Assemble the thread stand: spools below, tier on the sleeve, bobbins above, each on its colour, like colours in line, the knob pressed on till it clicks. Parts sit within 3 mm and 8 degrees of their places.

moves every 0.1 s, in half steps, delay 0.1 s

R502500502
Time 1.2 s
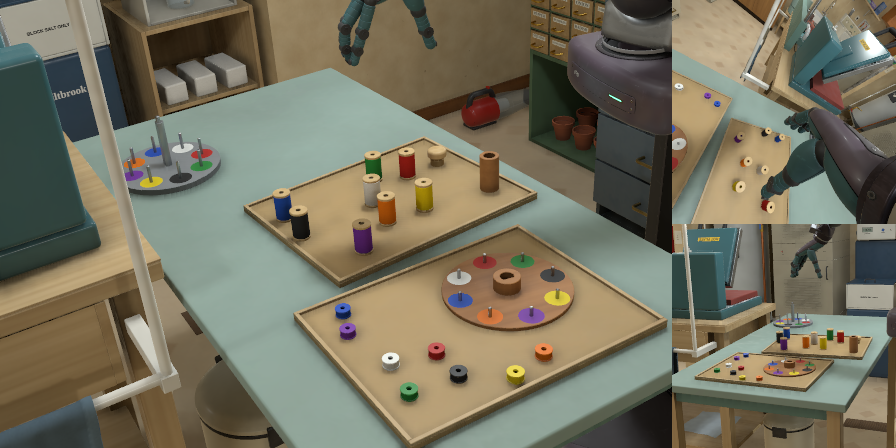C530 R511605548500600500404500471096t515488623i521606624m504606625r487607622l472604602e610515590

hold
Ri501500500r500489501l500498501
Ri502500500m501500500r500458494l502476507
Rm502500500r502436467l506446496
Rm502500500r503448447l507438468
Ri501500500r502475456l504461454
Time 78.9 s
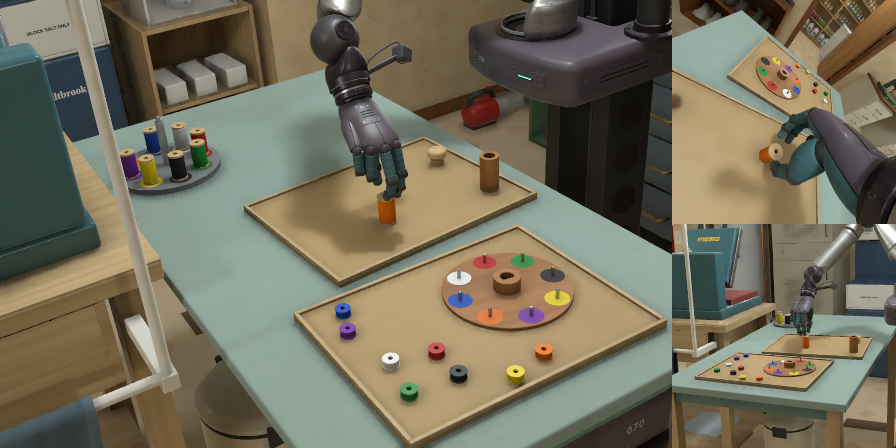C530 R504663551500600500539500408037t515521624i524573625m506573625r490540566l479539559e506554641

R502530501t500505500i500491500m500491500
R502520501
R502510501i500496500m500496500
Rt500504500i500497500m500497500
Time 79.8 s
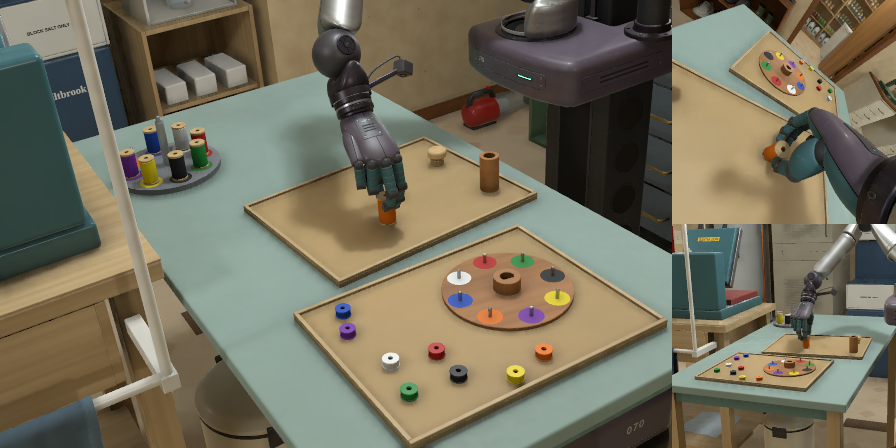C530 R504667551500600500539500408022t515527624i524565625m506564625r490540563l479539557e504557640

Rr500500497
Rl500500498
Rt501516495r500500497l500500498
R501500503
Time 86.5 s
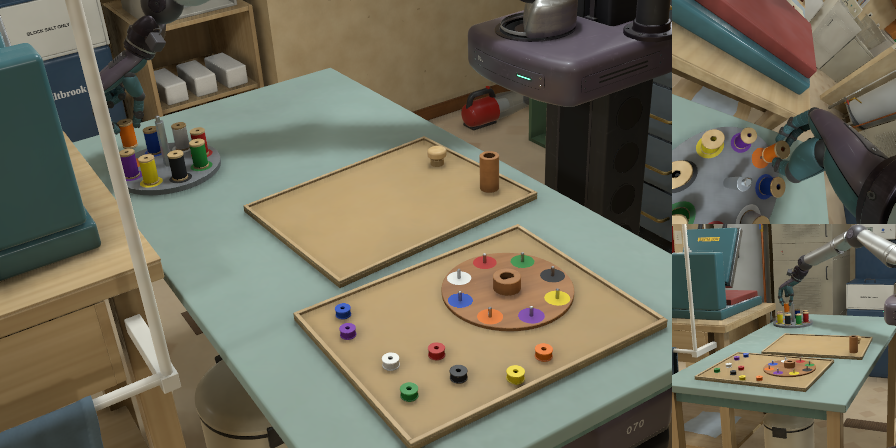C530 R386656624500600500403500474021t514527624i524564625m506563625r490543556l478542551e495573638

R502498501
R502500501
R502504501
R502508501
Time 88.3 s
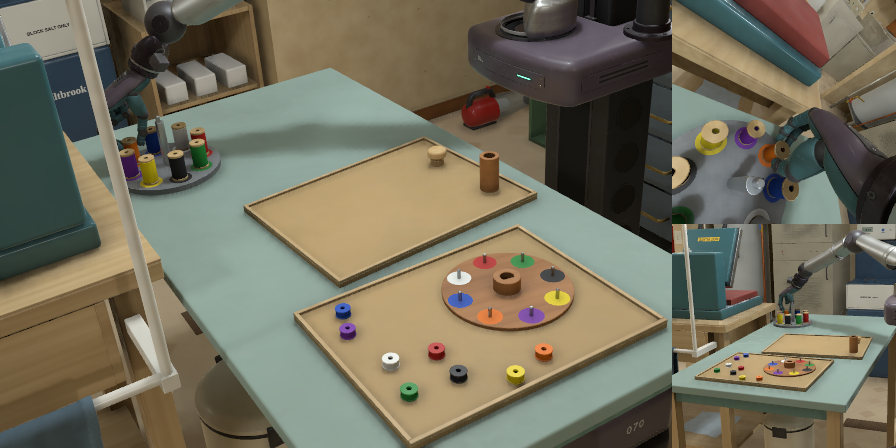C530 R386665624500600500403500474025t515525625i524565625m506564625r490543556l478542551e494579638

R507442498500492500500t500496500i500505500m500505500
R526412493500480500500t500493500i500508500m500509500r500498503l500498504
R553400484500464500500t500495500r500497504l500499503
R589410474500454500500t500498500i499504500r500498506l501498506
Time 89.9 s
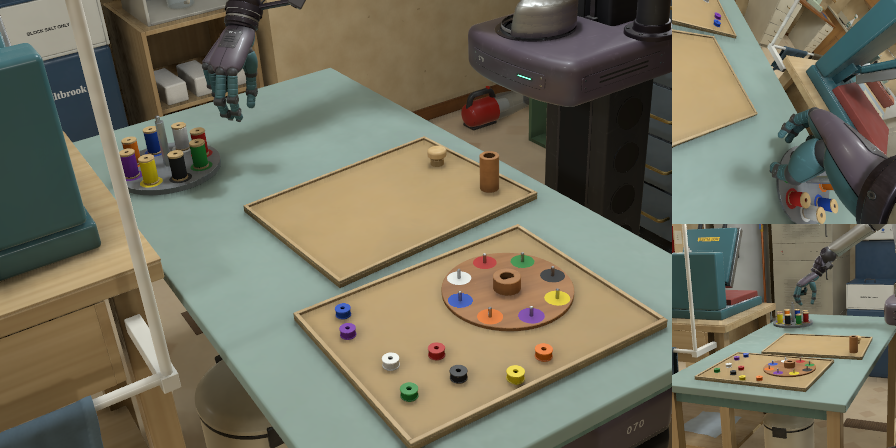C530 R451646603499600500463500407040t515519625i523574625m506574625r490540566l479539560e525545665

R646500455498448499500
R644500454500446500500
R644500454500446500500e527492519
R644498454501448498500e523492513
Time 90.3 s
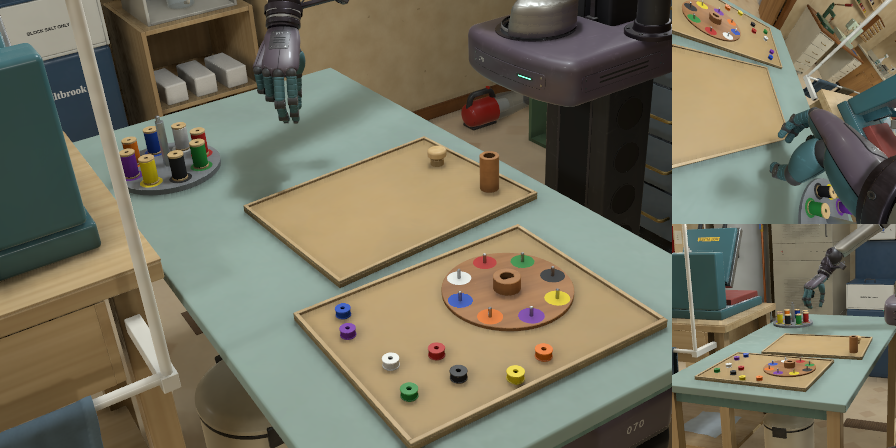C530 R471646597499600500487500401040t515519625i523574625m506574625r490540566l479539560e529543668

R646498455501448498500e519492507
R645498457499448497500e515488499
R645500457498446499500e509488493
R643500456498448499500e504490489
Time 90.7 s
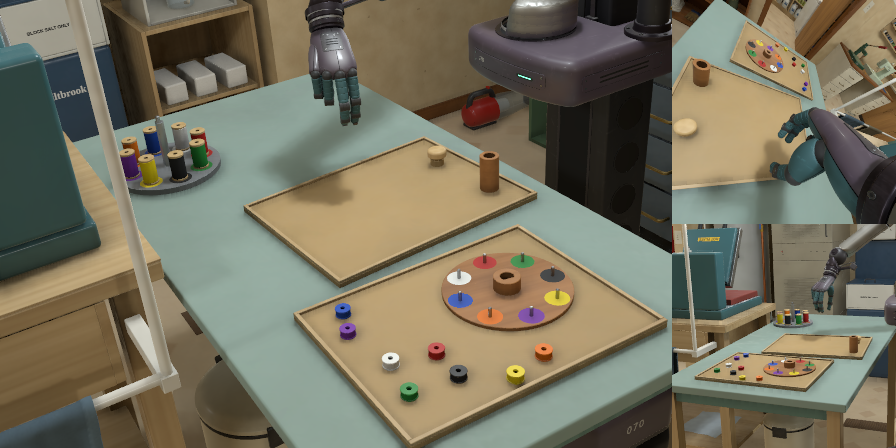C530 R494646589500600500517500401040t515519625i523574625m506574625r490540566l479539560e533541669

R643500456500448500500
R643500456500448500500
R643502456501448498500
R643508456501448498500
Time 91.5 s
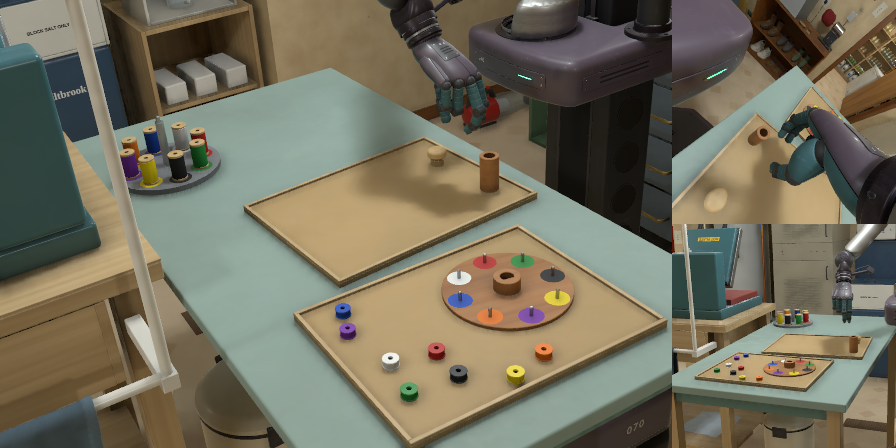C530 R539648575500600500567500426040t515519625i523574625m506574625r490540566l479539560e527539659

R540550490
R519534496
hold
hold
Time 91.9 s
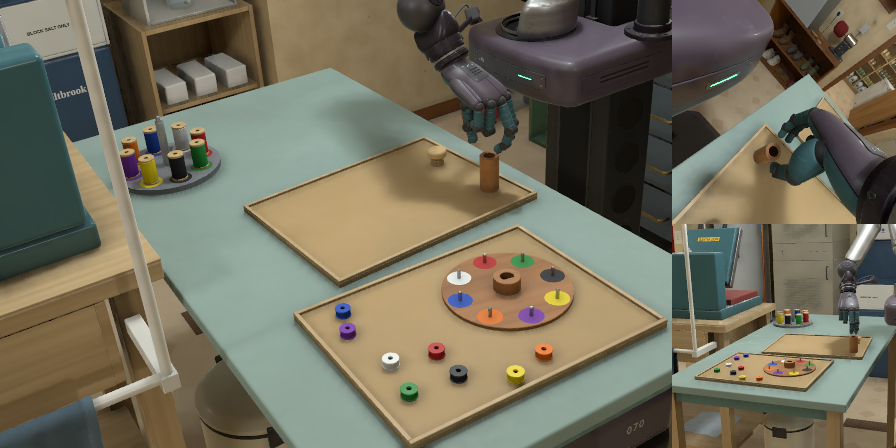C530 R548657572500600500573500431040t515519625i523574625m506574625r490540566l479539560e518543651

R502500501
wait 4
R499500502
hold
hold
R500514500
R500528500
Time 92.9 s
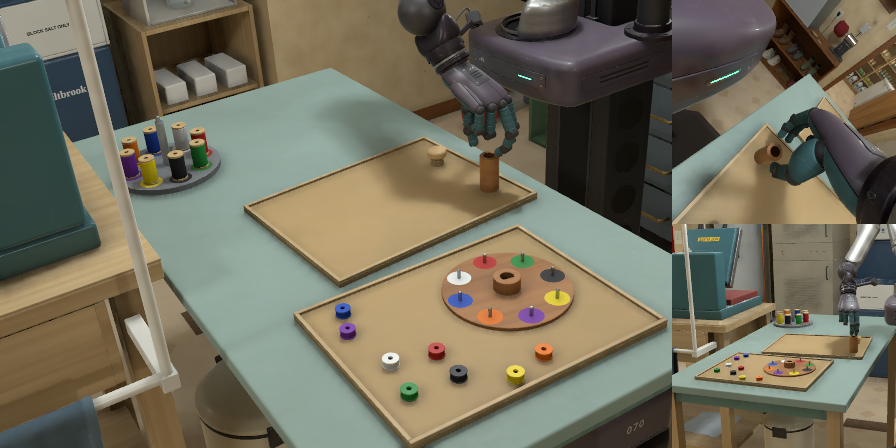C530 R548657572500600500572500431040t515519625i523574625m506574625r490540566l479539560e518543651

R500538500
R502536501t500506500i500495500m500495500
R502528501i500491500
Rt500506500i500496500m500495500
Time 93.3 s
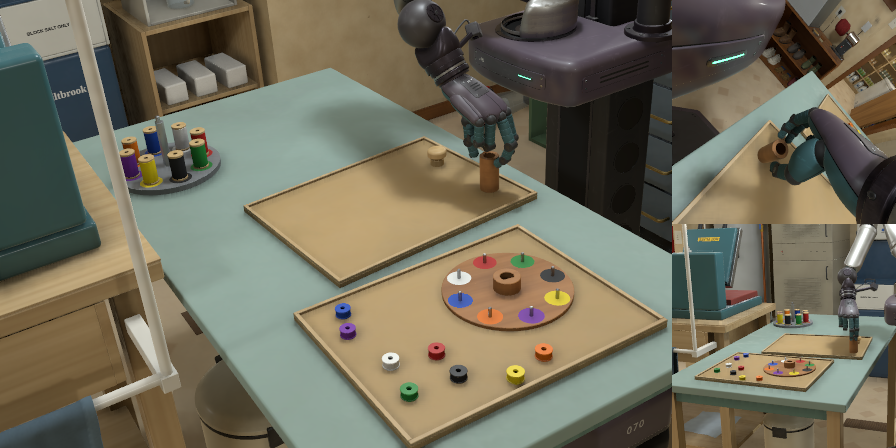C530 R548663572500600500572500431035t515522625i523572625m506572625r490540566l479539560e514546648

R501508503t500505500i500496500m500495500
Rt500502499i500499500m500499500
Rt501507498i500496499m500498499r500500498l500500498
R502500501t501511497i499494499m500496498r500500497
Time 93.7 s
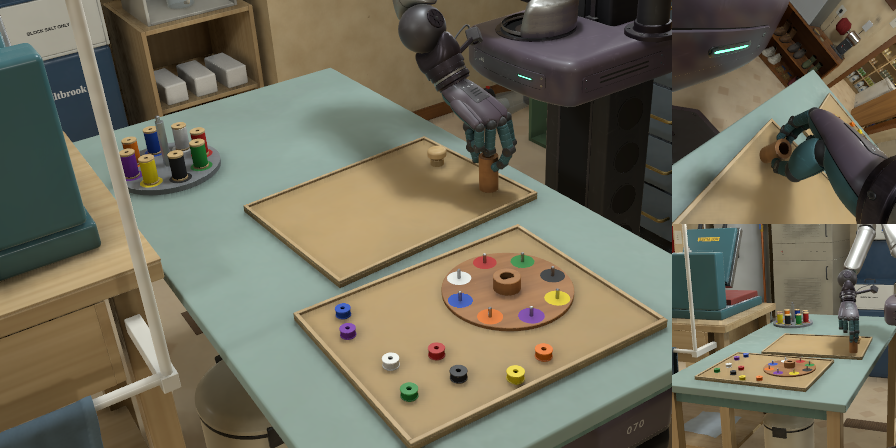C530 R548664572500600500572500431027t515526624i524568625m506568625r490540566l479539560e512548647

Rl501500497
Rt501511498i499494499m500495499r500500497
Rr500500497l501501497
hold
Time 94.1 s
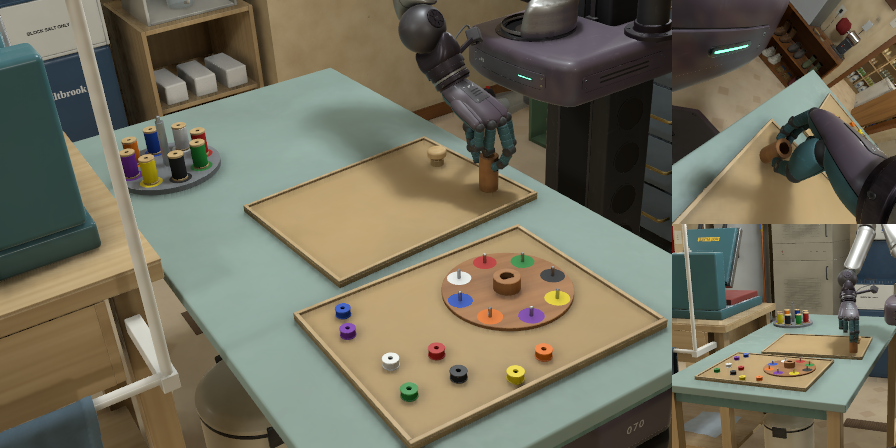C530 R548664572500600500572500431025t515527624i524567625m506567625r490540563l479539557e512548647

R502486501500502500500t501511497i499493498m500495498r500500497l500500498
R501460503500506500500t501512497r500500497l500500498
R495426502500514500500l500500498
R487392506500522500500r500501497l500501498
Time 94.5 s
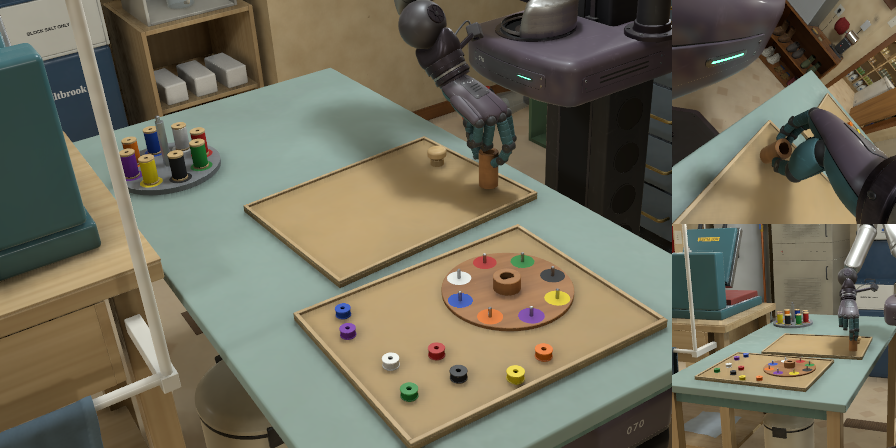C530 R548661572500600500571500430025t515527624i524567625m506567625r491540559l479540554e514547648

R472374511500530500500t501514496i499493498m500495498
R454370519500534500500t502515496i499492498m500494498l500501499
R430384527500536500500t502516496i499491498r499501499l500501499
R404406534500538500500m500493498
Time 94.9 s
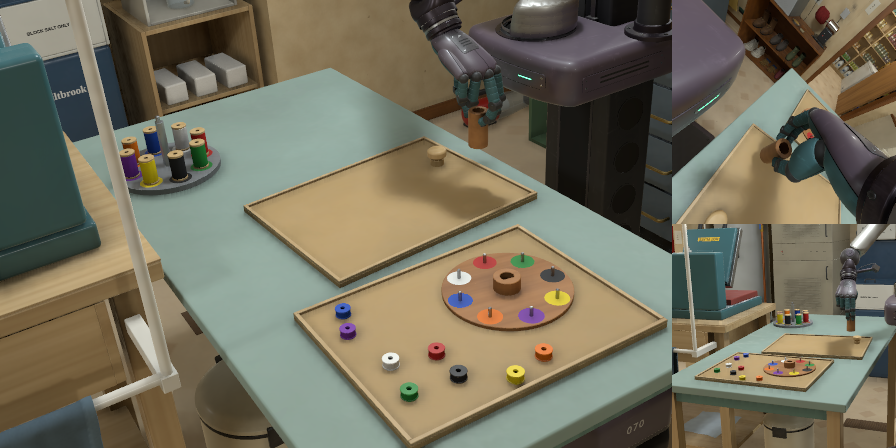C530 R543642574500600500559500419024t515528624i524567625m506567625r491541557l479541552e533536660

R380434540501538498500r499501499l500501499e569486537
R365460545501538498500
R360480547501538498500
R358494547500538500500
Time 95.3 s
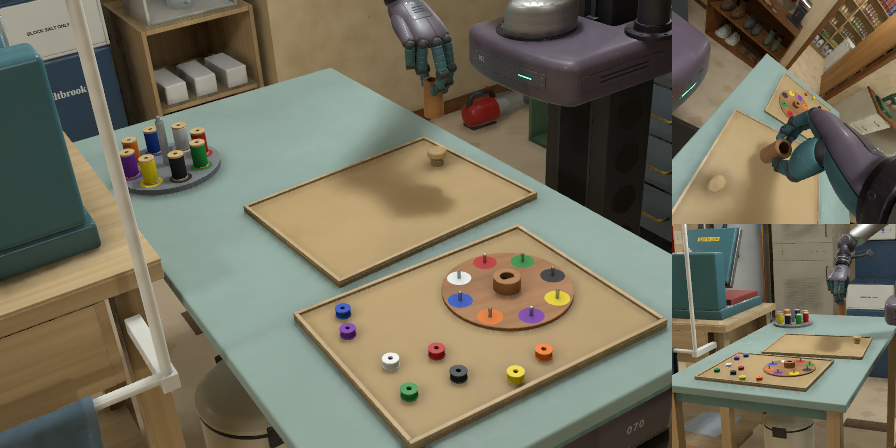C530 R521631581500600500539499408024t515528624i524567625m506567625r490542556l478542551e547533668

R357498548500538500500
R357500548501536503500
R357500548501536503500
R358500547502536501500
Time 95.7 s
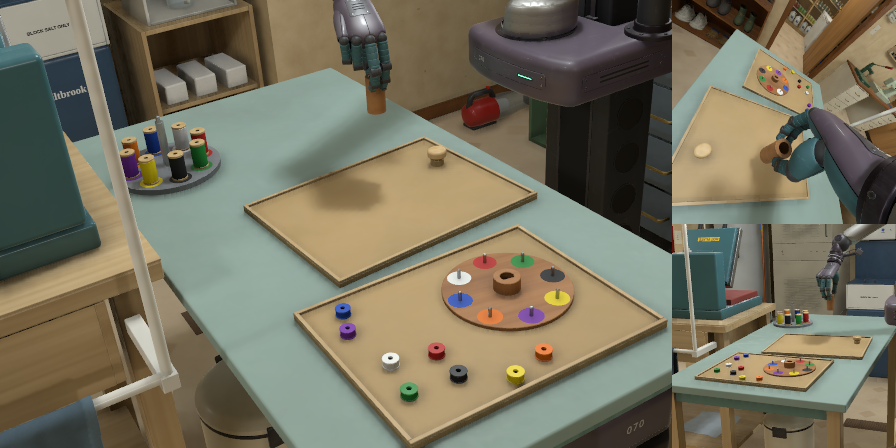C530 R498631588500600500519499402024t515528624i524567625m506567625r490542556l478542551e543536670

R358500547500536500500
R358500547500538500500
R358500547501538503500
R360498547501538503500
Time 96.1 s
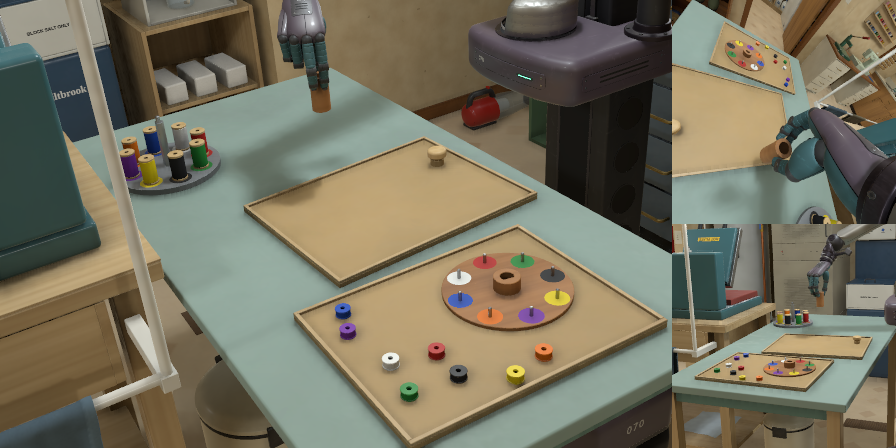C530 R475631596501600499498499400024t515528624i524567625m506567625r490542556l478542551e535540670

R360498547501536503500
R360498547501536503500
R360500547500536500500
R361498545500538500500
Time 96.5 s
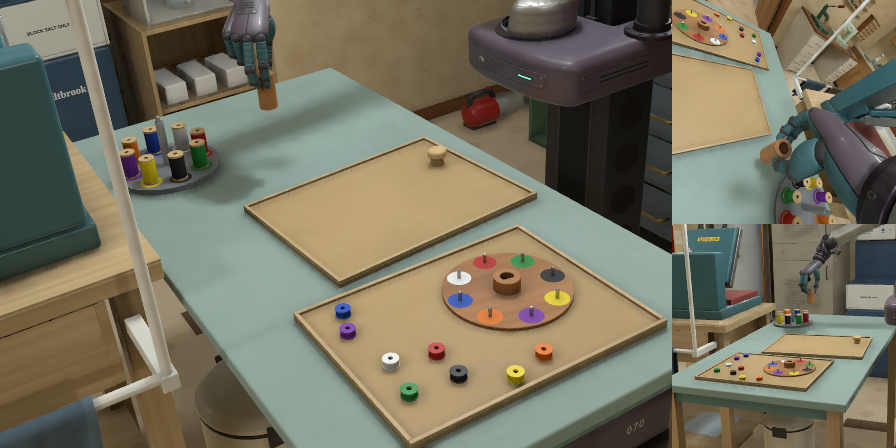C530 R452631604501600500478500402024t515528624i524567625m506567625r490542556l478542551e527545668

R359498545499538502500
R359498545501538503500
R361500545501538503500
R361502545502536501500
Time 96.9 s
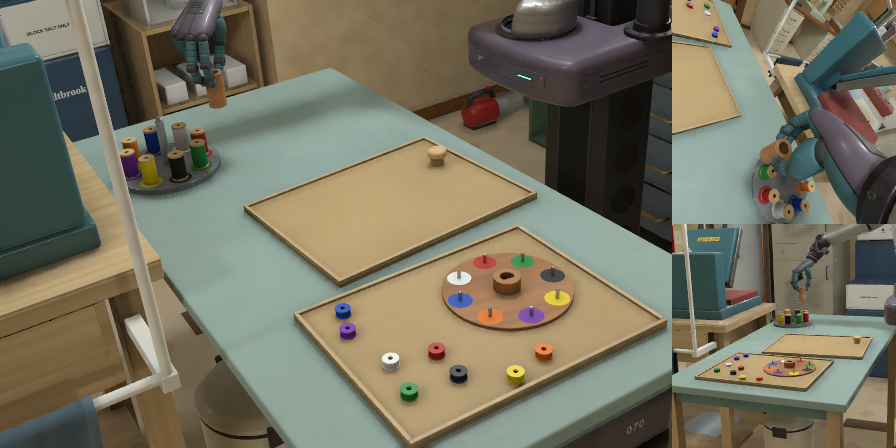C530 R429631611501600500458500409024t515528624i524567625m506567625r490542556l478542551e517552663

R368506544501534503500
R383514539501528503500
R407520531499520502500
R436526521
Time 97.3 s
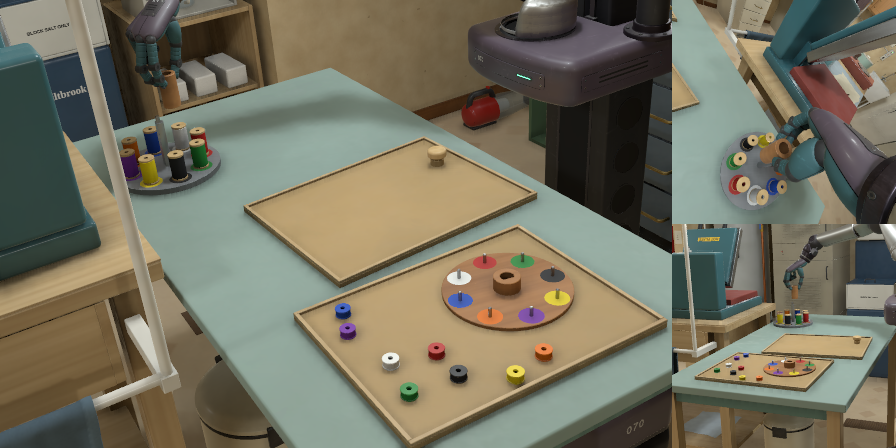C530 R410633617501600500445500417024t515528624i524567625m506567625r490542556l478542551e508560659

R462524511
R483516504
hold
hold
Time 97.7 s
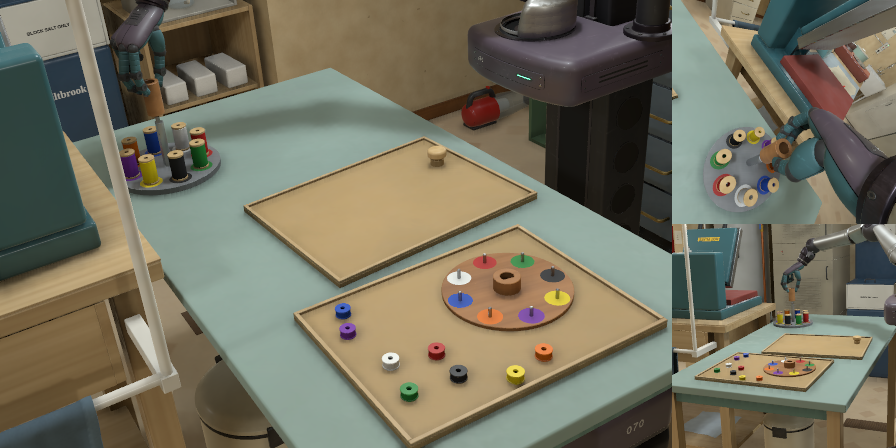C530 R404637619501600499442500418024t515528624i524567625m506567625r490542556l478542551e503568655

R502498501502502501500
hold
hold
hold
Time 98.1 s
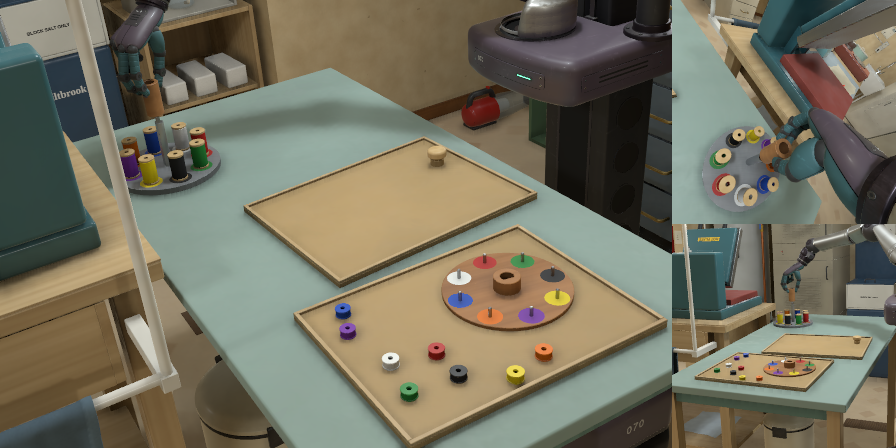C530 R403637619500600500441500419024t515528624i524567625m506567625r490542556l478542551e503568655

hold
hold
R504498500
R504496500
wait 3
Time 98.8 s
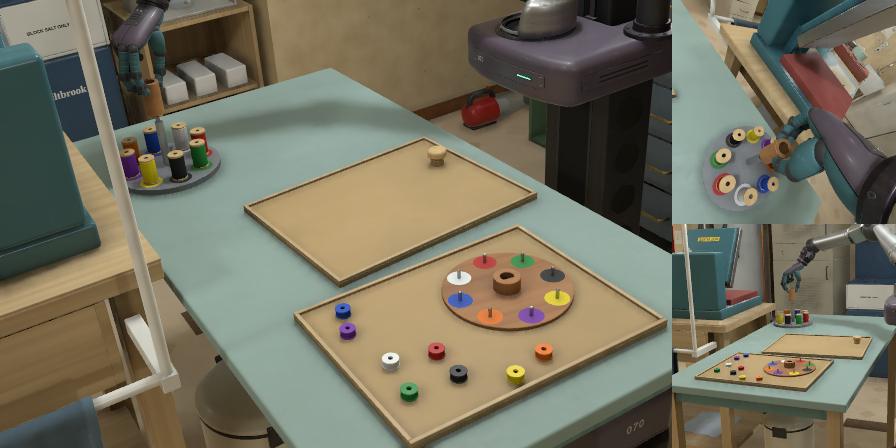C530 R404636619500600500441500419024t515528624i524567625m506567625r490542556l478542551e503568655

R504500500
R504504500
hold
R503506499t503515496i498490497r500501500
R503508499
R503512499
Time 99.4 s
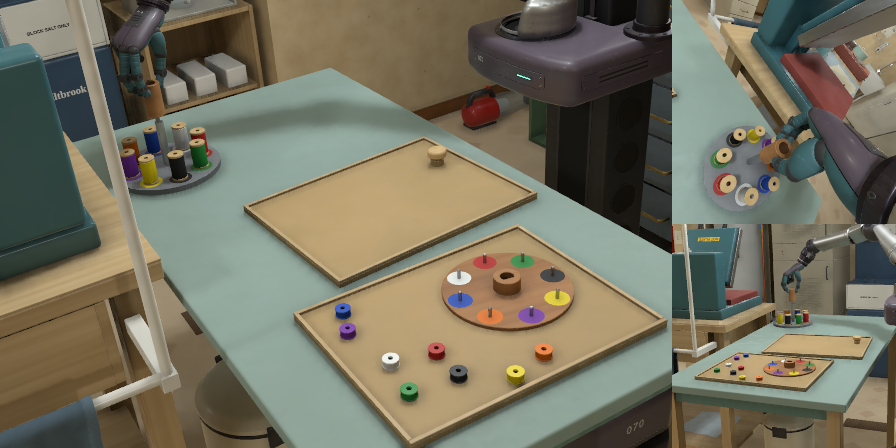C530 R404637619500600500441500419024t515528624i524567625m506567625r490542556l478542551e503568655

R504526500
R504540500
R502554501
R502560501
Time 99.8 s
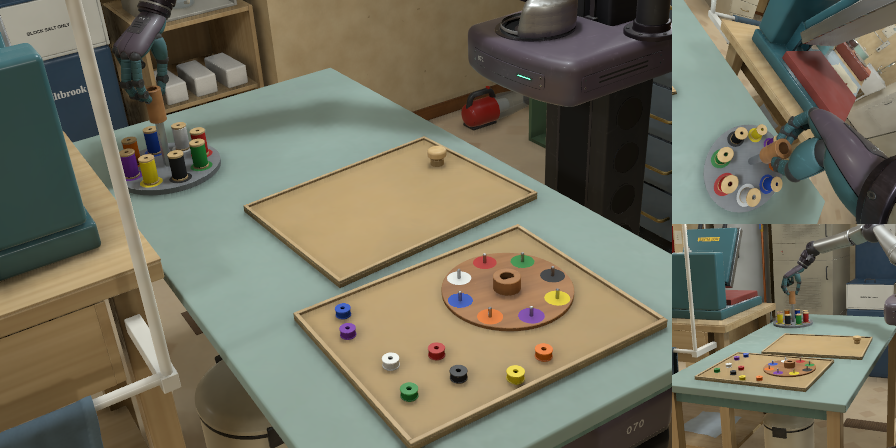C530 R404642619500600500441500419024t516527624i523567625m506566625r490543556l478542551e502570656

R503564499t500515496m500494498
R503564499
R503566499
R503564499
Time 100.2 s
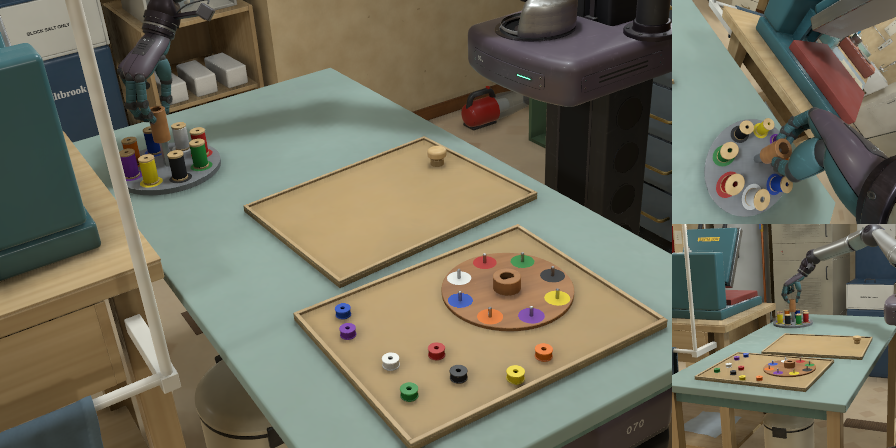C530 R404653619500600500441500419024t515527624i523567625m506566625r490543556l478542551e500575657

R503558499
R503546499
R503530499
hold
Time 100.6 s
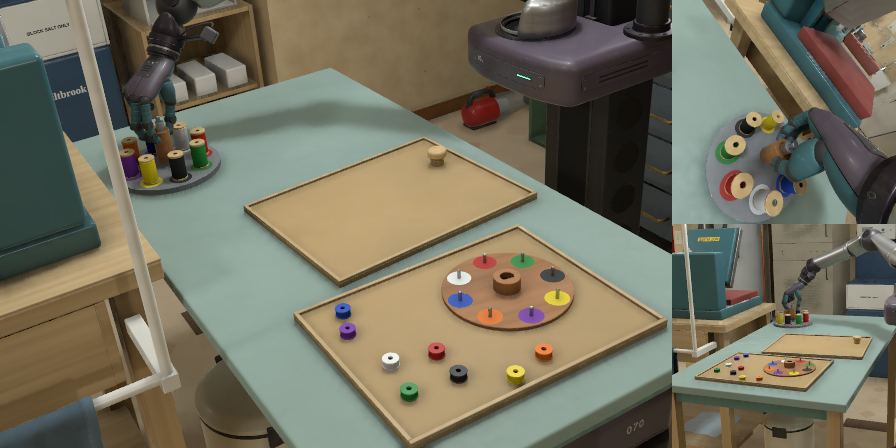C530 R404661619500600500441500419024t515527624i523566625m506566625r490543556l478542551e499579657

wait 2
R503498499t502512497i499493498m500496498
Rt500504499i500498499m500498499
R503496499t500499500i500501500m500501500
R503492499t500499500i500501500
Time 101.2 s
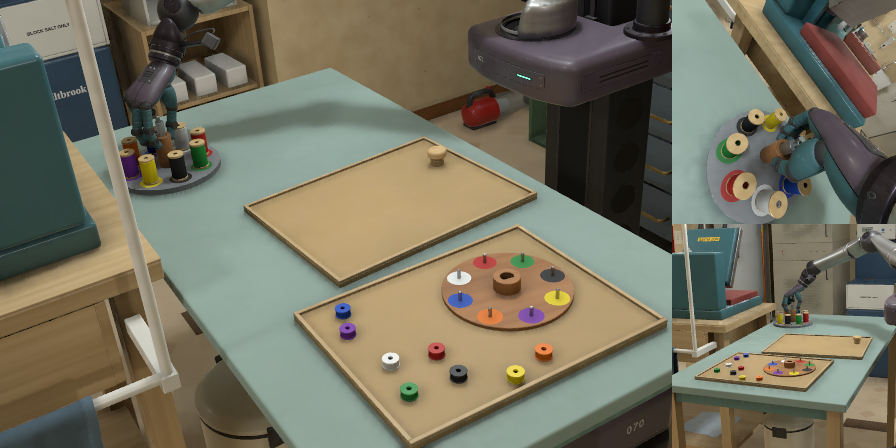C530 R404663619500600500441500419026t514526624i524567625m506567625r490543556l478542551e499580657

R503470499500498500500t500497500i500503500m500503500
R508448495500496500500t500494500i500506500m500506500r500500501l500500501
R534434472499488502500t501489500i500511500m500511500r500500503l500498504
R568440445500480500500t501492500i500508500m500508500r500499503l500499503
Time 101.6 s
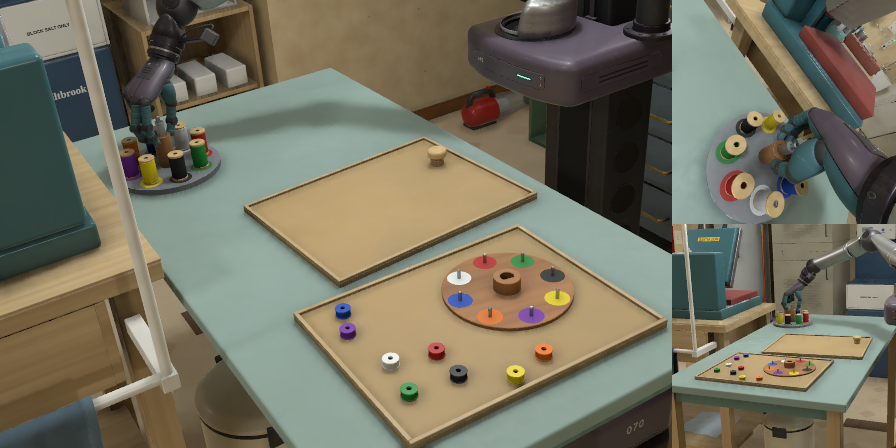C530 R404659619500600500442500418035t514522624i524572625m506571625r490542557l478542551e500576657

R594456420500474500500r500498507l501498505e537430516
R610474407500472500500t500499500l500500503
R614486404500470500500r500500504l500500503
R617494401500470500500r500500502l500500502
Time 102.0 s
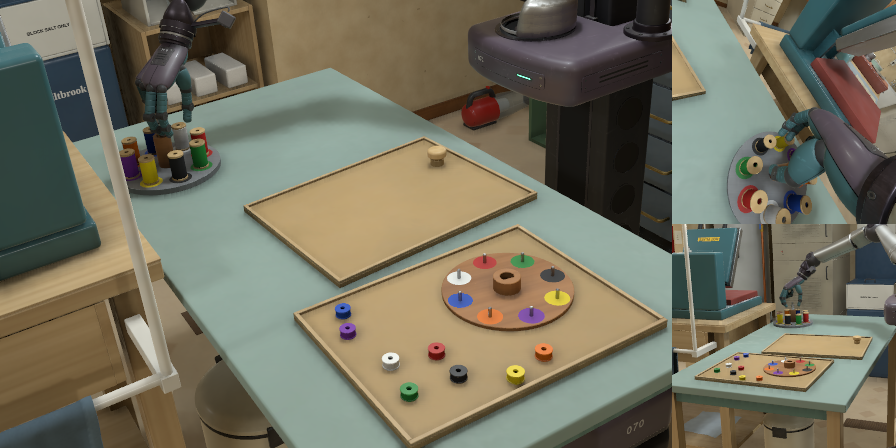C530 R418652607500600500454500411048t515515624i524578625m506578625r490540563l478540557e506565659

R617496401500470500500r500500502
R617498401498470499500
R615498400498470499500l501500501
R614498402498470499500
